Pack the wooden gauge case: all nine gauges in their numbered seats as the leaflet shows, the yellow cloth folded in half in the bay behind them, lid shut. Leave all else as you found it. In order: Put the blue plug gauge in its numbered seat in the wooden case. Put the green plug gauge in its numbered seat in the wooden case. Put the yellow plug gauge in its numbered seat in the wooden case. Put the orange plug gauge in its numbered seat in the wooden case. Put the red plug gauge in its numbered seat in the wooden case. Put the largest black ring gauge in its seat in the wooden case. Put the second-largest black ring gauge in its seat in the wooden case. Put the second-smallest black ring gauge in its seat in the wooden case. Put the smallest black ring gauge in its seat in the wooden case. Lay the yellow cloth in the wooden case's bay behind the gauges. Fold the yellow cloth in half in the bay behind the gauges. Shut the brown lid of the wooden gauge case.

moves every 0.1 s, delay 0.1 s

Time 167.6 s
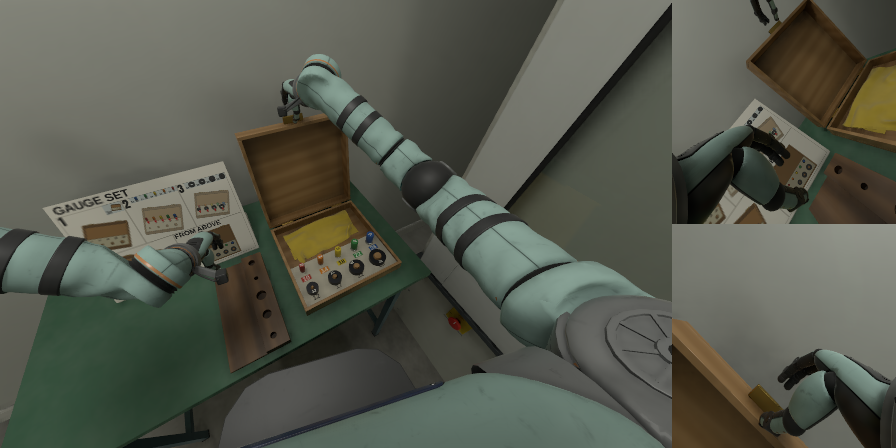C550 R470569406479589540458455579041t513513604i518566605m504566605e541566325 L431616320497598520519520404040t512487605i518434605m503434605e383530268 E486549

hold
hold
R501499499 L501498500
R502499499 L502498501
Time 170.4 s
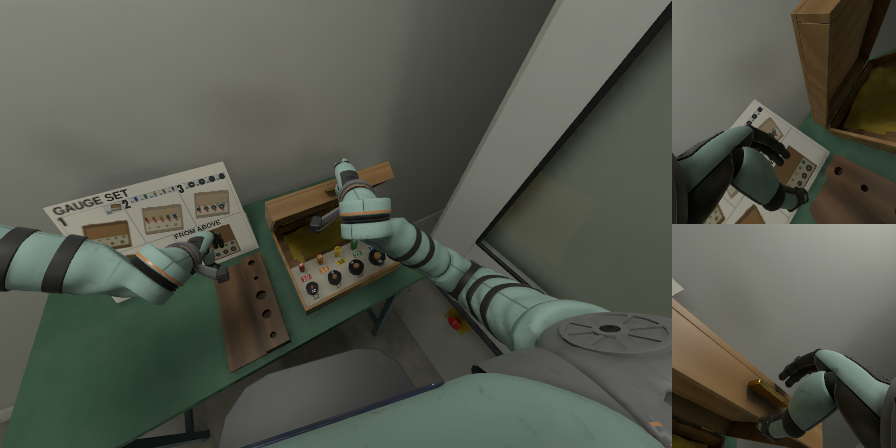C550 R503587351494581558491441580050t513508604i518570605m504571605e568609300 L431616321497598520519520404040t512487605i518434605m503434605e383530268 E486549

R518537466508517500500e509523463
R516540469507515499500e510519464
R514543471507513499500t501502500e512515465
R513546474506509499500t501503500e515511469
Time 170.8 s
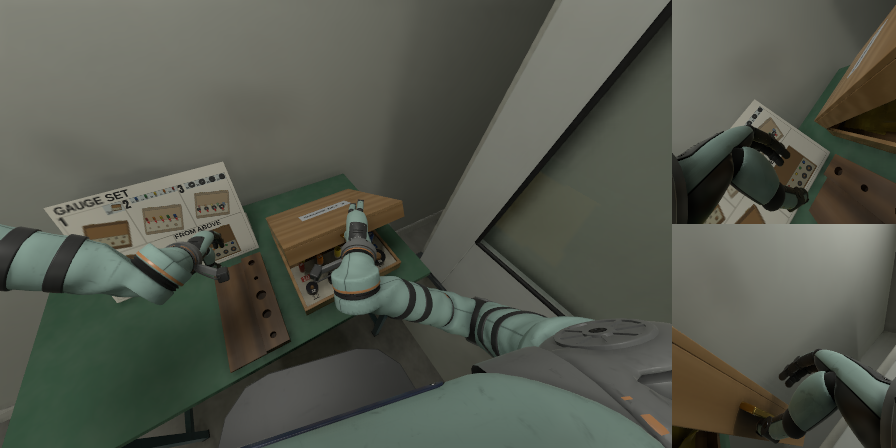C550 R512606335510572569511431571052t512506604i518570605m504570605e573619284 L431616321497598520519520404040t512487605i518434605m503434605e383530269 E486549

R511548477506505498500e517507473
R509550480506502498500e515504478
R507548484506501499500t501504500e511502482
R505540489505500499500t502504500
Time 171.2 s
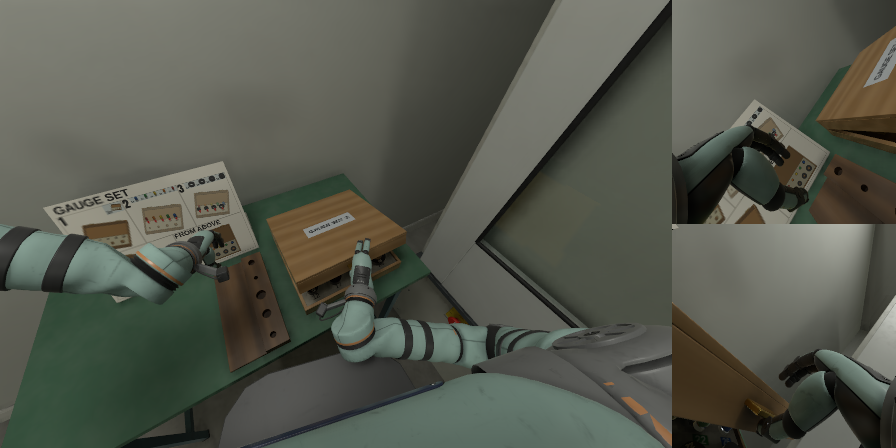C550 R516624326516566574514424564052t512507604i518570605m504570605e580622272 L431615321497598520519520404040t512487605i518434605m503434605e383530269 E486549

R503531493504500499500
R502525495502500499500
R501521496502500499500
R501519497t502505501
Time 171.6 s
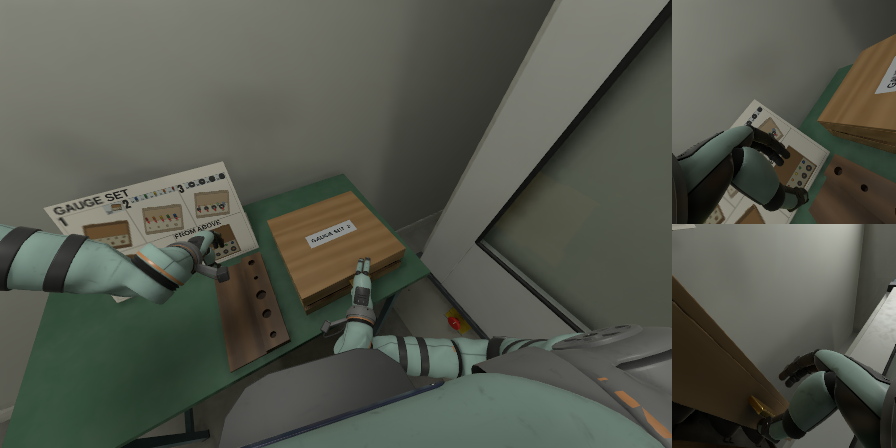C550 R518641323517560578512420558051t512507604i518570605m504570605e581623267 L431616321497598520519520404040t512487605i518434605m503434605e383530269 E486549

R501516497501500500500e497502499
R500508498501500500500
R500501499t502505500
hold
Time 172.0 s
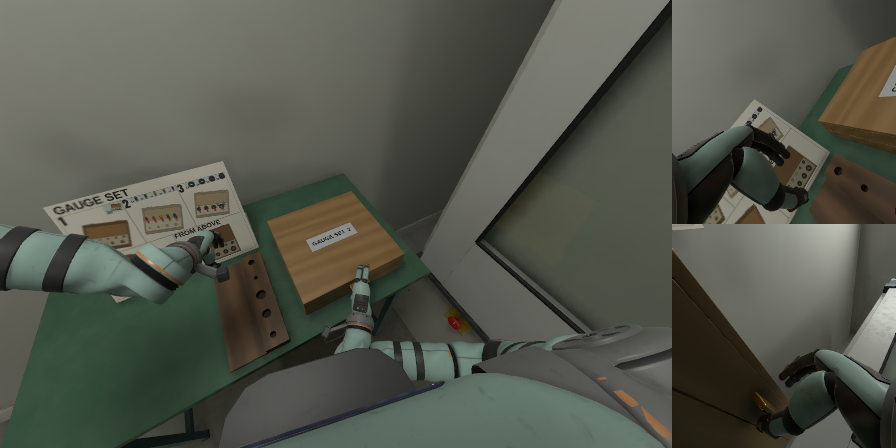C550 R518647322517558580512418556049t513510605i518570605m504570605e580624266 L431615321497598520519520404040t512487605i518434605m503434605e383530269 E486549

hold
R506498490t501501500
R510496481
R510483481t500499500
R508469486t499497500
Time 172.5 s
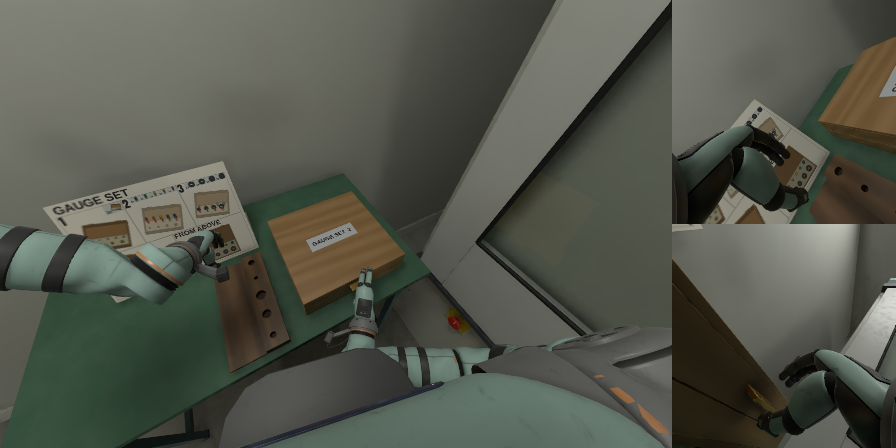C550 R520646318517558580512419557047t514511605i518570605m504570605e583623262 L431615321497598520519520404040t512487605i518434605m503434605e383530269 E486549

R505458492e509495504
R501452498e504496510
R500459500e500498509
R500471500
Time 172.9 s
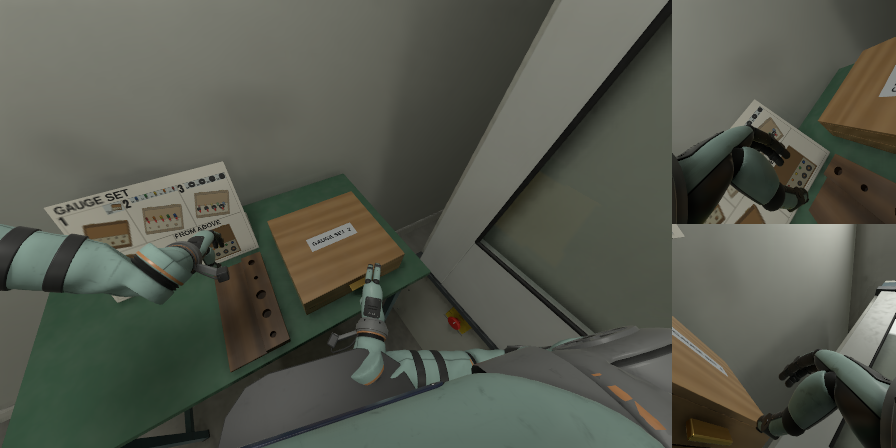C550 R522629314517559579512419557050t513509605i518570605m504570605e587622263 L431615321497598520519520404040t512487605i518434605m503434605e383530269 E486549

R501483500
hold
hold
hold
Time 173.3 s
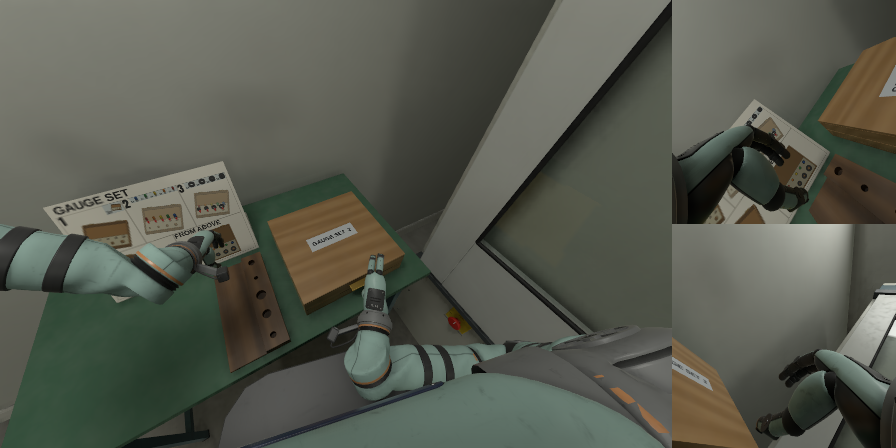C550 R522622314517558579512419557050t513508605i518570605m504570605e587621265 L431615321497598520519520404040t512487605i518434605m503434605e383530269 E486549

R500499499
hold
hold
hold
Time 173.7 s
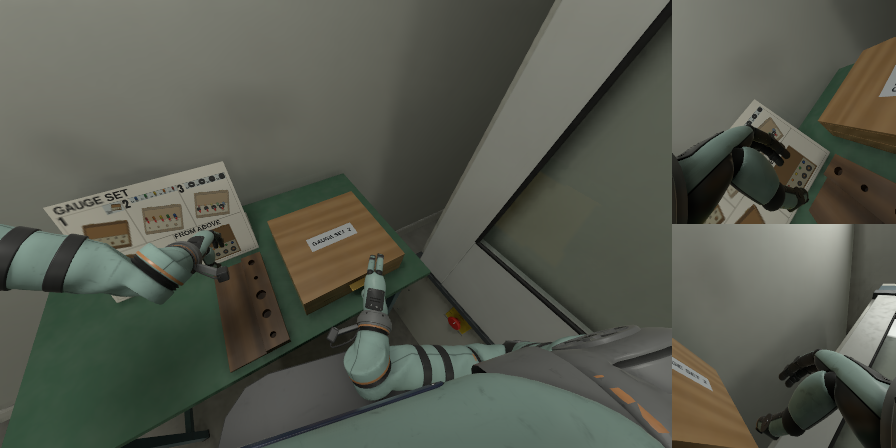C550 R522622314517558580512419557050t513508605i518570605m504570605e586622265 L431615321497598520519520404040t512487605i518434605m503434605e383530269 E486549

hold
hold
hold
hold
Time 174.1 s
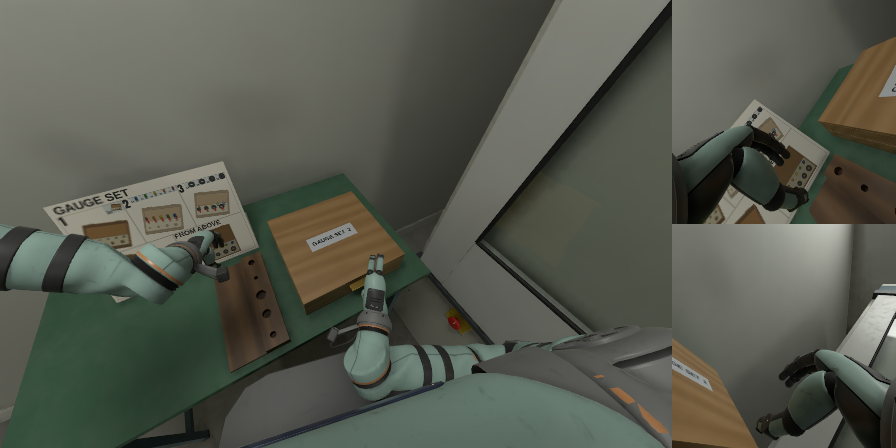C550 R522622314517558580512419557050t513508605i518570605m504570605e586622265 L431615321497598520519520404040t512487605i518434605m503434605e383530269 E486549

done
